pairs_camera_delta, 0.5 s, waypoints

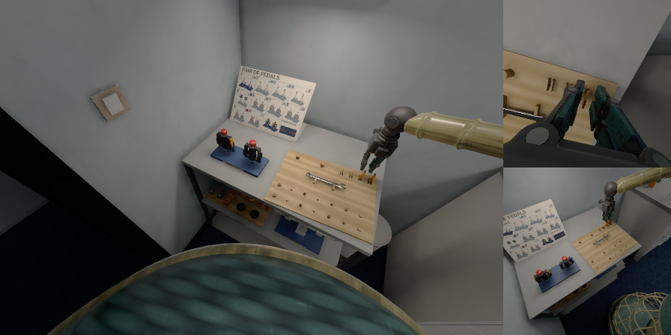R 497 -10 796, 1 65 76, 90 32 -29, 21. Camera 684, 0 -64 -76

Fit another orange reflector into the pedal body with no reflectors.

position x=+0 y=+9 z=+9
